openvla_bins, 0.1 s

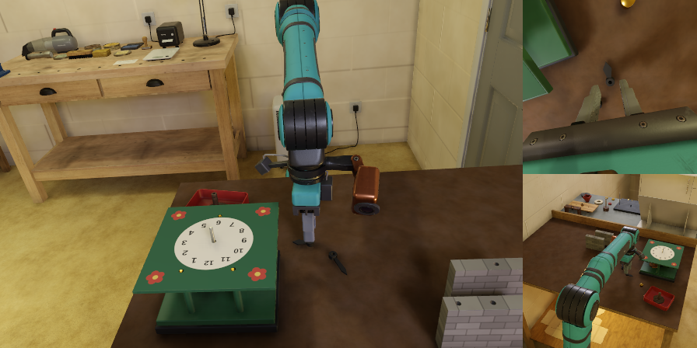R 95 107 807, 10 85 52, 16 -53 83, 31. Base. Camera 1453, -10 -85 -51

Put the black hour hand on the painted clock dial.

129 134 131 126 129 128 73 128 128 128
